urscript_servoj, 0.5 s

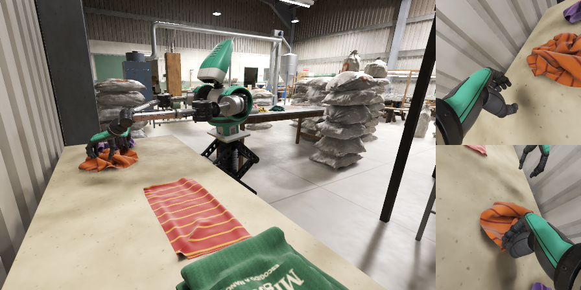R joints 95 32 -97 70 106 -45 -27, 634 -73 877, 2 2 -100, 54 84 2, 0, tips 16 35 123, 21 47 124, 4 44 124, -13 47 122, -28 49 110. L joints 96 26 -90 36 115 -46 -36, 757 204 942, 14 -10 -99, -80 57 -17, 46, tips 15 -16 124, 21 -77 126, 4 -77 125, -13 -77 122, -28 -79 109. Torso joints 226. Base. Camera 755 1227 1268, -47 -83 -29, -87 49 1
servoj([1.6497, 0.5581, -1.6857, 1.2256, 1.8503, -0.7859, -0.4653]) # right
rq_move(255) # right
set_thumb([0.016, 0.035, 0.123]) # right
set_index([0.021, 0.047, 0.124]) # right
set_middle([0.004, 0.044, 0.124]) # right
set_ring([-0.013, 0.047, 0.122]) # right
set_little([-0.028, 0.049, 0.110]) # right
servoj([1.6738, 0.4585, -1.5751, 0.6345, 2.0122, -0.8106, -0.6298]) # left
rq_move(134) # left
set_thumb([0.015, -0.016, 0.124]) # left
set_index([0.021, -0.077, 0.126]) # left
set_middle([0.004, -0.077, 0.125]) # left
set_ring([-0.013, -0.077, 0.122]) # left
set_little([-0.028, -0.079, 0.109]) # left
set_torso([0.226])
set_base([0.000, 0.000, 0.0000])

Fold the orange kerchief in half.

servoj([1.6596, 0.5645, -1.6833, 1.2390, 1.8415, -0.7876, -0.4546]) # right
set_thumb([0.020, 0.067, 0.107]) # right
set_index([0.018, 0.027, 0.114]) # right
set_middle([0.005, 0.036, 0.119]) # right
set_little([-0.028, 0.050, 0.110]) # right
servoj([1.6740, 0.4594, -1.5757, 0.6365, 2.0116, -0.8099, -0.6286]) # left
set_index([0.021, -0.077, 0.125]) # left
set_ring([-0.013, -0.077, 0.121]) # left
set_base([0.000, 0.000, 0.0001])
